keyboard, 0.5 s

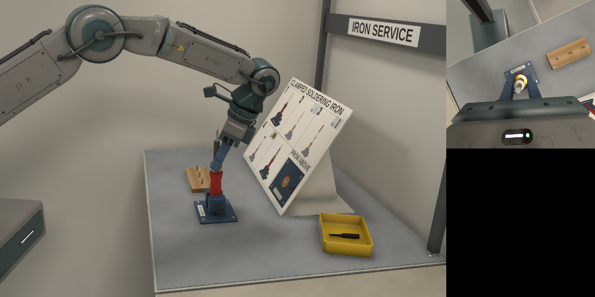R -2 371 950, -39 92 6, 14 0 99, 26. Camera 504, 1 33 94, 100 -3 0

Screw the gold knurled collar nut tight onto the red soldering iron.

> a2 f1 s1 e61 x26
